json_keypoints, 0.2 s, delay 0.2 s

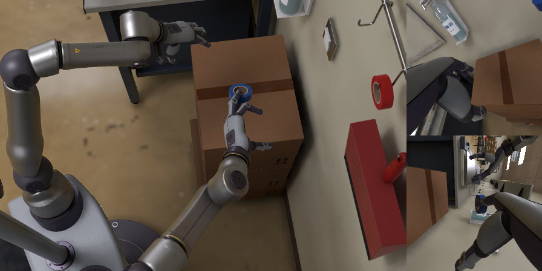R 622 -12 1128, 82 10 -57, -3 99 14, 106, tips 17 -13 136, 30 131 130, 6 152 126, -14 75 133. L 562 306 1074, 1 0 -100, -99 -10 -1, 95, tips 17 -18 137, 30 -129 131, 5 -130 136, -19 -129 130. Camera 282 -422 2342, 15 34 -93, 89 -46 -2
{"right": {"points": [524.5, -24.0, 1196.4, 624.2, -73.8, 1119.4, 620.5, 50.5, 1136.5], "thumb": [16.5, -12.5, 135.5], "index": [30.1, 130.7, 130.0], "middle": [5.5, 152.4, 126.4], "ring": [-13.9, 74.8, 133.4]}, "left": {"points": [561.0, 305.8, 1193.6, 504.6, 300.1, 1073.3, 618.8, 311.8, 1073.9], "thumb": [16.6, -17.9, 137.0], "index": [29.9, -128.8, 131.2], "middle": [5.5, -129.6, 135.9], "ring": [-18.9, -128.8, 129.9]}}

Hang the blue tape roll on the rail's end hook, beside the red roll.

{"right": {"points": [505.5, -18.1, 1266.5, 599.4, -97.0, 1209.1, 622.1, 26.5, 1214.0], "thumb": [16.4, -12.1, 135.7], "index": [32.1, 144.3, 121.2], "middle": [5.5, 138.4, 134.9], "ring": [-14.0, 74.6, 133.4]}, "left": {"points": [561.5, 306.0, 1193.5, 504.6, 300.2, 1073.4, 618.9, 311.9, 1073.6], "thumb": [16.6, -17.2, 136.9], "index": [30.0, -129.6, 130.6], "middle": [5.5, -129.5, 135.9], "ring": [-18.6, -129.0, 129.8]}}
